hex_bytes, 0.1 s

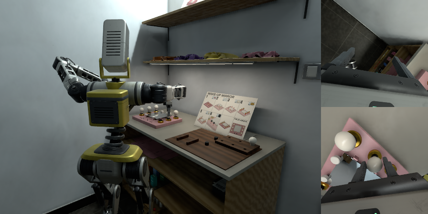R 63 407 1508, 0 100 0, 6 0 -100, 48. L -467 324 1377, -30 94 16, 48 0 88, 110. Base. Camera 493, 0 22 97, 100 1 0

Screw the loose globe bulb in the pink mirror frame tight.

8017F68027FE7FF526916800800800800800800000800800800
